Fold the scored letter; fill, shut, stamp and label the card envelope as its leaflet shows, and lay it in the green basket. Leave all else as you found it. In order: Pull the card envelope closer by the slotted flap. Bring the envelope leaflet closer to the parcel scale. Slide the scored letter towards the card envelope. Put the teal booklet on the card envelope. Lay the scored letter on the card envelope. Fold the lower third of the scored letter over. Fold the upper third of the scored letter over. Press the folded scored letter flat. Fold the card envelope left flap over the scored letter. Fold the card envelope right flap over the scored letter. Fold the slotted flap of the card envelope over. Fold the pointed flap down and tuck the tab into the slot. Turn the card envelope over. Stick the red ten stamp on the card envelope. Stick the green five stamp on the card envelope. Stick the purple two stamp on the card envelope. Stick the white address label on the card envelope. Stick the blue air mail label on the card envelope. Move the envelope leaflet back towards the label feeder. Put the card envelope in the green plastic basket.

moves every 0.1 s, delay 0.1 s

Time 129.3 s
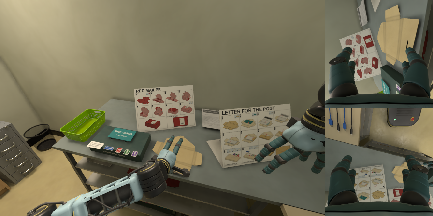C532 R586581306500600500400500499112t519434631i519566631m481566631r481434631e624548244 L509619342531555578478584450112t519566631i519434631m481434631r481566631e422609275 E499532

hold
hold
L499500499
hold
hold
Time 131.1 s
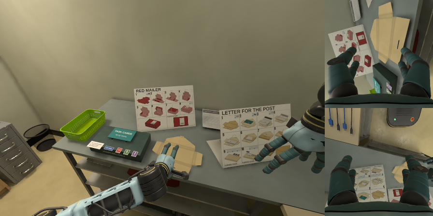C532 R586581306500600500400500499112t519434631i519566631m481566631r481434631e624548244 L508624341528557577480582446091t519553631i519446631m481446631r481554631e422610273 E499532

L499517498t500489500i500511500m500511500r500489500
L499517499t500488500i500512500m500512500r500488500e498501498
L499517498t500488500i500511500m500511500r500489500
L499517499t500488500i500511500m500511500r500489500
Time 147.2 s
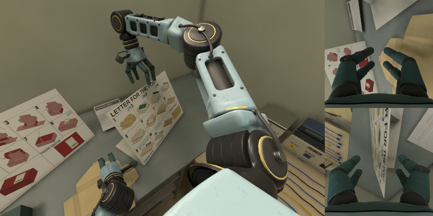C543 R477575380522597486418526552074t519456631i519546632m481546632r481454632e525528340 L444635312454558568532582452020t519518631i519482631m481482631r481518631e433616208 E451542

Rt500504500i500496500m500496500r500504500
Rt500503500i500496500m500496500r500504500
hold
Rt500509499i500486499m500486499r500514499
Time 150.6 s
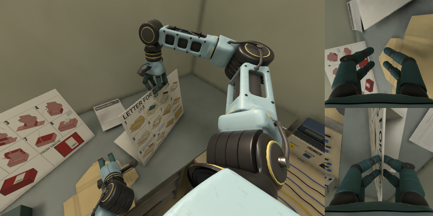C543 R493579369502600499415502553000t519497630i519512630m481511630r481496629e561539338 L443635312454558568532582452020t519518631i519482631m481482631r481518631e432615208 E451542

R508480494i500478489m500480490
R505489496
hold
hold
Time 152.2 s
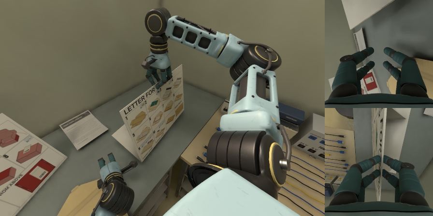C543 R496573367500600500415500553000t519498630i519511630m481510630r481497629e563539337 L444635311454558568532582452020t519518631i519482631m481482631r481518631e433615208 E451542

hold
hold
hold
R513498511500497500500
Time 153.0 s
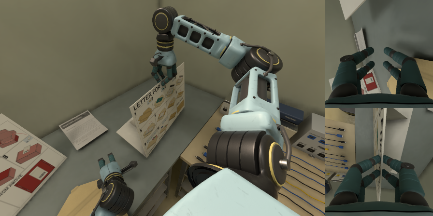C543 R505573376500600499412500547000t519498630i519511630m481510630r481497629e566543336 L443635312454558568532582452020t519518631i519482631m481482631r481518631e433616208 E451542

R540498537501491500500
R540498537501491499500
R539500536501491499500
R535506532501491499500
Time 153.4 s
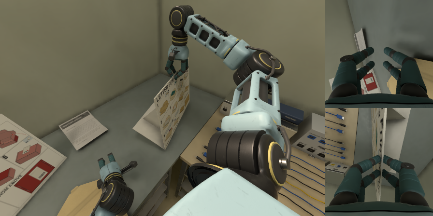C543 R519573390500600499407500537000t519498630i519511630m481510630r481497629e567544336 L443635311454558568532582452020t519518631i519482631m481482631r481518631e432616208 E451542

R529512526501493500500
R519519516501495500500
R509522508501498499500
R494518505500499497500e493495502
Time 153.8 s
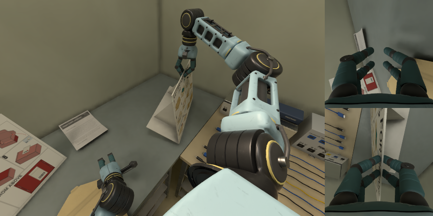C543 R528578399500600499404500529000t519498630i519511630m481510630r481497629e567545336 L443635311454558568532582452020t519518631i519482631m481482631r481518631e432615207 E451542

R482512505499500494500
R475512507498500491500t500512494i500478488
R473514508497500491500
R473515507497500491500
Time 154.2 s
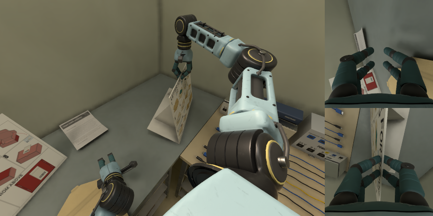C542 R522581402507600498404507529000t519498629i519512630m481510630r481497628e558540340 L443635312454557568532582453020t519518631i519482631m481482631r481518631e433616208 E451542

R474516507497500491500
R475517506498500491500
R477517505498500491500
R482515504498500493500
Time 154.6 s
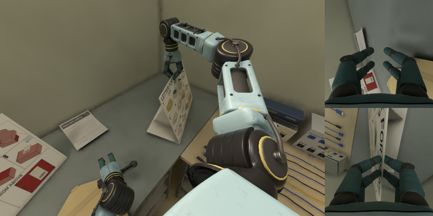C542 R513585405517598495406518528000t519499629i519512630m481511630r481498628e543537343 L444635312454557568532582452020t519518631i519482631m481482631r481518631e433616208 E451542

R487511502499500495500
R490507501499500497500
R491506500500500497500
R491507500
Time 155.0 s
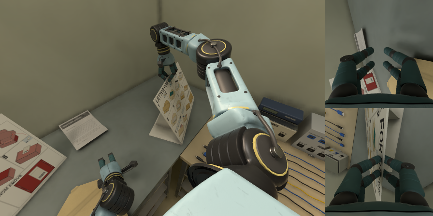C542 R508588406523597492407524528000t519499629i519512630m481511630r481497628e533539344 L443635312454557568532582453020t519518631i519482631m481482631r481518631e432616208 E451542

hold
hold
R497507499500499500500
hold
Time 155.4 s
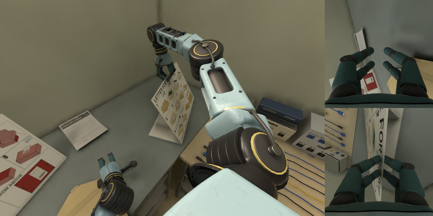C542 R507588407525597493408526528000t518498629i519511630m481510630r481497628e531539344 L443635312454557568532582453020t519518631i519482631m481482631r481518631e432616209 E451542

hold
Rt500510495i500483492m500484492r500513493
R498507498t500503499i500494498m500495498r500505498
Rt500499500i500501500m500501500r500499500
R498506499t500497500i500503500m500503500r500497500
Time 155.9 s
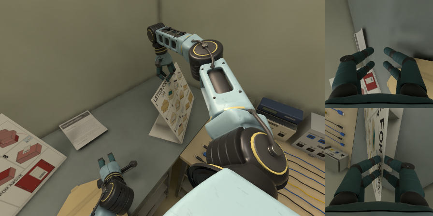C542 R507588406525597493407526528000t518497630i519512630m481511630r481496628e531539344 L443635312454557568532582453020t519518631i519482631m481482631r481518631e432616209 E451542

R497492500t500496500i500505500m500505500r500496500
R497475499t500478500i500518500m500518500r500481501
R499463498t500462499i500528501m500528501r500464501
R502462496t500468500i500521501m500521501r500464500
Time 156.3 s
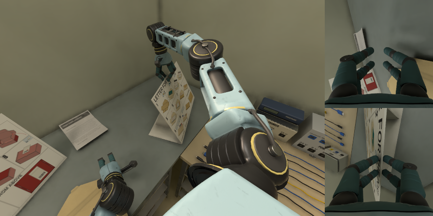C543 R506584406525597493407526527025t518482630i519523631m481522631r481484630e530537343 L443635311454558568532582452020t519518631i519482631m481482631r481518631e433615207 E451542

R503473496t500486500i500510500m500511500r500482500
Rt500499501r500497501
Rt500503501r500503501
Rm500501500
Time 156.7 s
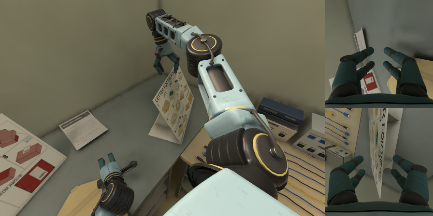C542 R507576406524597493407526528061t518460631i519538631m481537631r481460631e528535343 L443635312454557568532582452020t519518631i519482631m481482631r481518631e433615208 E451542

hold
E502500
E518502
E548505
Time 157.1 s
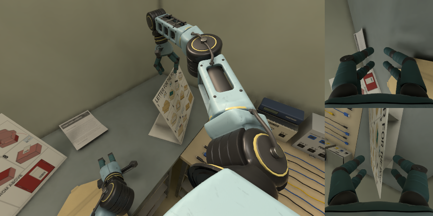C543 R510576406525597492408526529059t518462631i519538631m481538631r481462631e530535342 L445635312455557569531582452020t519518631i519482631m481482631r481518631e432615209 E452542

E580509
E603512
E607512
E592510
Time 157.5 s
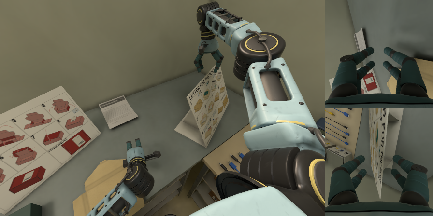C545 R575575389520597484426526562059t518462631i519538631m481538631r481462631e570534323 L480634327484558580511582444020t519518631i519482631m481482631r481518631e429615236 E474545

E560507
hold
hold
hold
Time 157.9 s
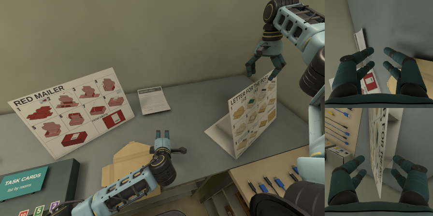C546 R606575371516597480440526575059t518462631i519538631m481538631r481462631e587534306 L500634329501558582499582442020t519518631i519482631m481482631r481518631e432614250 E486546

hold
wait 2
R480499493505502502500t500505500i500495500m500495500r500505500e519491486 L487496497499507501500
R461499488509503505500t500512500i500488500m500488500r500512500 L474493496498513502500
R445499482513504507500t500512500i500488500m500488500r500512500 L463490494497518502500
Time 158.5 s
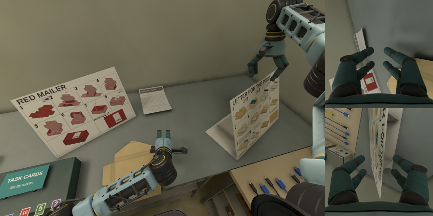C547 R603575370515597482441523577054t518465631i519536631m481536631r481464631e593531301 L498633329504558581496581442020t519518631i519482631m481482631r481518631e426613249 E486546

R439498480514505508500t500512500i500488500m500488500r500512500 L460489493497520502500
R438498481515505508500t500503499i500495499m500495499r500505499 L460489494497521502500
R439499482515505509500t500513496i500481494m500481494r500519494e521504480 L461489495497521503500e442470493
R440501483515505509500t500502499i500497499m500497499r500503499e516504483 L461489495497521503500e444464493
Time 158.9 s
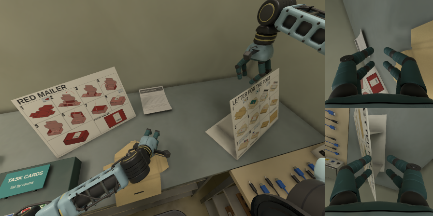C546 R583575365507600499444505583030t518477631i519523631m481523631r481476631e604532293 L486630327522561576480579442020t519518631i519482631m481482631r481518631e406606247 E486546

R440503484515505510500t500511497i500485495m500485495r500515495e512504488 L460488495497520503500
R441510488515505510500t500497502i500504503m500504503r500496503e509506492 L460489494497520503500
R442517493516505510500t500503500i500494499m500494499r500506499 L460489495497521502500
R447527500516505510500t500495502i500507503m500507503r500493503 L460489495496521502500
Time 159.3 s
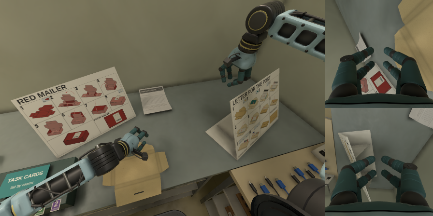C546 R563577361498598517449484585014t518483630i519514629m481514629r481485629e607534289 L472626325537565566463576446020t519518631i519482631m481482631r481518631e389592243 E486546

R451534506516505509500 L460488496496521502500
R456540510516505509500 L460488496496520503500
R458543512515505509500 L460488496497520503500
R460545514515505509500 L460488496497520502500
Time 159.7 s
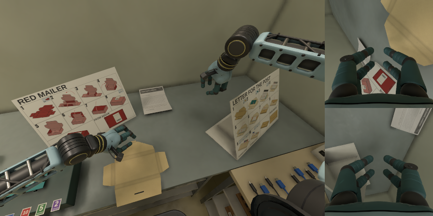C546 R546589364491593536457464583022t518480631i519519631m481519631r481481631e606537292 L459623323549569552448572454020t519518631i519482631m481482631r481518631e379578238 E486546

R461545514515505509500m500501500 L460489496497521502500
R461545514516504509500 L461488496497521502500
R461545514516504509500 L462489496497521502500
R460545514516504508500 L462488496497521502500
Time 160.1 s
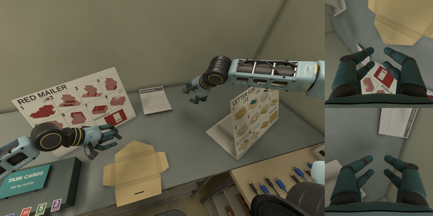C546 R532605370485584553467446577023t518480631i519519631m481520631r481480631e600541299 L446619322558573537436569466020t519518631i519482631m481482631r481518631e376571235 E486546

R460546514515504508500 L462489495496521502500
R460546514515504508500 L462488495496521503500
R460546513516504509500 L464489495497521503500
R460546513516504509500 L475492496498515502500
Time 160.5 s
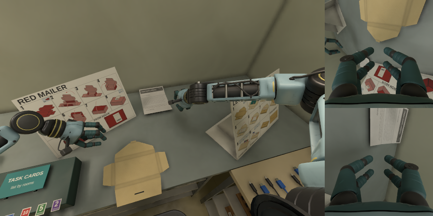C546 R519621376482572567476430568023t518480631i519520631m481520631r481480631e589550309 L432615320563576519427566481020t519518631i519482631m481482631r481518631e376570236 E486546

R461544513515504508500
R472531508511503506500 L496498498499503500500
R485516503 L500499499
R496505500503500502500
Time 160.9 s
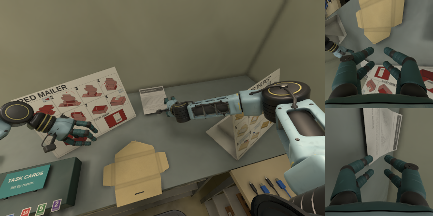C547 R507634380480559578485419557023t518480631i519520631m481520631r481480631e579563312 L428614319564576511425565487020t519518631i519482631m481482631r481518631e377570237 E486546

hold
hold
hold
hold
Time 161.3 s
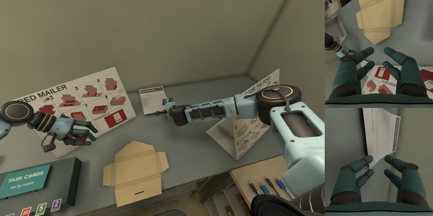C546 R506635381479558579486418556023t518480631i519520631m481520631r481480631e579563313 L428614319564576511425565487020t519518631i519482631m481482631r481518631e376570238 E486546

hold
R502499500 L501500500
hold
hold
L501500499
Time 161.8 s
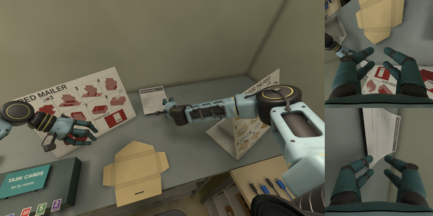C546 R507635381479558579486418556023t518480631i519520631m481520631r481480631e579563312 L428614319564576511425565487020t519518631i519482631m481482631r481518631e377570238 E486546

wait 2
R500509501e493504502
R499519504500501500500e487509503
R499525506e484514503
R498525507e484516502
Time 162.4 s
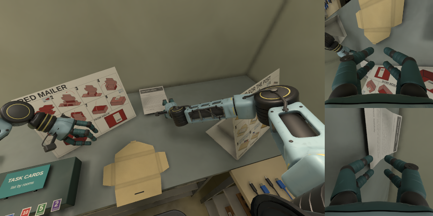C546 R506638382480558579486418556023t518480631i519520631m481520631r481480631e576565313 L428614319564576511425565487020t519518631i519482631m481482631r481518631e377570238 E486546

R499517508e488512501
R498508510e489505502
R498501511
R498499511
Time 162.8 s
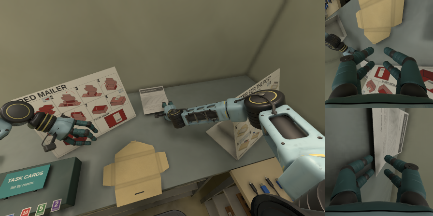C546 R505644386480558579486418556023t518480631i519520631m481520631r481480631e572568314 L428614319564576511425565487020t519518631i519482631m481482631r481518631e377570238 E486546

hold
R499499503
hold
hold
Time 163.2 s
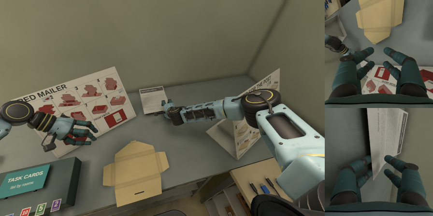C546 R505644388480558579486418556023t518480631i519520631m481520631r481480631e571568314 L428614319564576511425565487020t519518631i519482631m481482631r481518631e377570238 E486546

hold
R501499499t500504500i500495500m500495500r500505500
hold
R501500499t500504500i500495500m500495500r500505500
R501501498t500504500i500495500m500495500r500505500 L501499499
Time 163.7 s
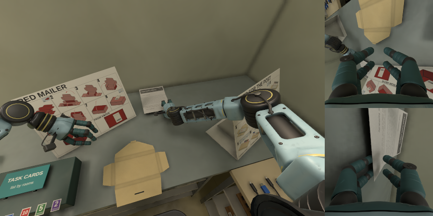C546 R505644388480558579486418556015t518484631i519515631m481516631r481484631e571568314 L428614319564576511425565487020t519518631i519482631m481482631r481518631e377570238 E486546

R501502498t500504500i500495500m500495500r500505500
R501502498t500504500i500495500m500495500r500505500
Rt500505500i500495500m500495500r500505500
R502501497t500504500i500495500m500495500r500505500
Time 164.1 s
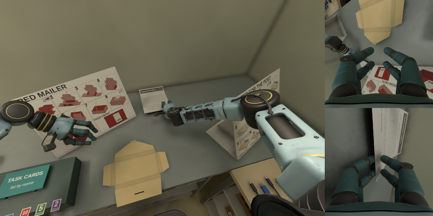C546 R505645388480558579486418556004t518489631i519510631m481510631r481490631e571569314 L428614319564576511425565487020t519518631i519482631m481482631r481518631e377570238 E486546

R506501491500499500500t500505500i500495500m500495500r500505500
R512500484500498500500t500505500i500496500m500495500r500505500
R515500479t500501500i500498499m500498499r500502499
R518499476500497500500t500504497i500491495m500491495r500509495
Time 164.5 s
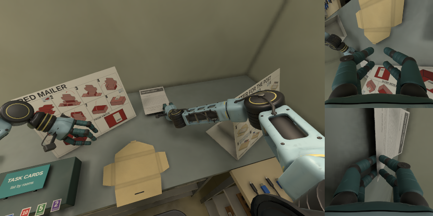C546 R508645383479558579485418556000t518492632i519507632m481507632r481493632e576568313 L428614319564576511425565487020t519518631i519482631m481482631r481518631e377570238 E486546

R522500469500496500500t500509495i500484491m500484491r500516491e528497490
R527500463500495500500t500512493i500481489m500481489r500519489e535494486
R530500458500494500500t500511495i500482491m500482491e540494481
R532500456500494500500i500483491m500483491e540495478
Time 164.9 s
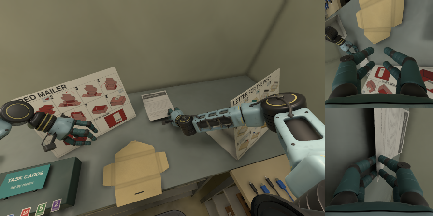C546 R516645372475558578482418555000t518493630i519505630m481505630r481494631e588567308 L428614319564576511425565487020t519518631i519482631m481482631r481518631e377570238 E486546

R532500455500494500500r500518490e540494475
R532500455500494500500
R531500455500494500500
R530501457500494500500e536500464
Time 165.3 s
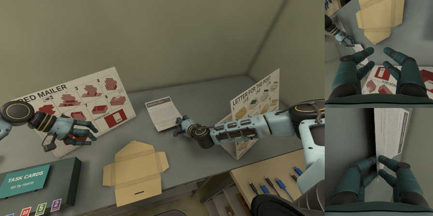C546 R527645356469557576478418553000t518493630i519505630m481505630r481494631e602565298 L428614319564576511425565487020t519518631i519482631m481482631r481518631e376570238 E486546

R521500470e524502473
hold
R503500495
hold
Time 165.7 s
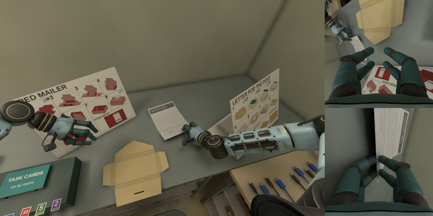C546 R532645349466557575476418552000t518493630i519505630m481505630r481494631e608566291 L428614320564576511425565487020t519518631i519482631m481482631r481518631e376570239 E486546

hold
R501499499t500508496i500487493m500487493r500514493
R501498498t500503499i500496498m500496498r500505498
R502497497t500499500i500501500m500501500r500499500
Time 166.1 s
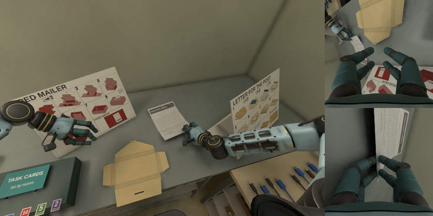C546 R532645349466557575476418552000t518493630i519506630m481506630r481494631e608565291 L428614319564576511425565487020t519518631i519482631m481482631r481518631e376570238 E486546

R502496496t500497500i500503500m500503500r500497500
R504495492t500495500i500505500m500505500r500495500
R506494488t500489500i500511500m500511500r500489500
R507490484t500492500m500509500r500491500
